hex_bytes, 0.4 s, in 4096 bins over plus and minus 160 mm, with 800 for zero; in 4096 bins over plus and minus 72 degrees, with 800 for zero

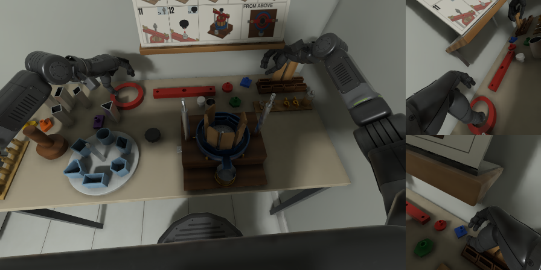R 245 505 600, -42 91 3, -24 -15 96, 17, tips 15 31 124, 24 63 125, 6 63 125, -10 40 66, -22 39 59. L -272 474 493, 13 97 22, -50 25 -83, 70, tips 15 -4 124, 23 -89 125, 6 -89 125, -10 -41 65, -22 -39 59. Base. Head -4 57. Camera 624, 0 86 51, 100 0 0

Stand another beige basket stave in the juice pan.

56D8EC6557A37948A1D2280080080080080080080080080080080080080080080080080080080080080045E800800800800800800800800800800800800800800800800800800800800
